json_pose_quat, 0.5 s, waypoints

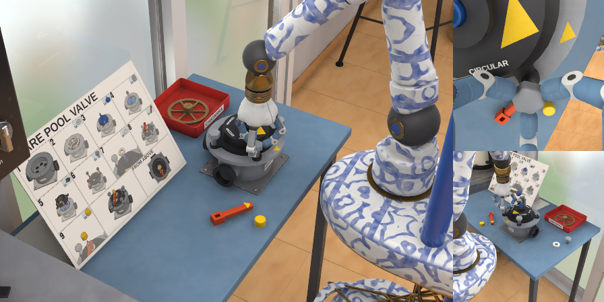R 383 113 125, 0 0 -100, -96 29 0, 25, tips 0 -21 133, 18 10 134, -18 10 133. Base. Camera -188 1262 1195, 38 -66 -64, -87 -49 0
{"arm": {"position": [0.383, 0.113, 0.125], "rotation": [0.002, 0.598, -0.802, 0.002], "gripper": 0.025, "thumb": [0.000, -0.021, 0.133], "index": [0.018, 0.010, 0.134], "middle": [-0.018, 0.010, 0.133]}, "base": [0.000, 0.000, 0.000]}

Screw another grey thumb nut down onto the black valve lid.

{"arm": {"position": [0.383, 0.113, 0.124], "rotation": [0.002, 0.146, -0.989, 0.000], "gripper": 0.009, "thumb": [0.000, -0.012, 0.128], "index": [0.006, 0.004, 0.125], "middle": [-0.007, 0.004, 0.126]}}
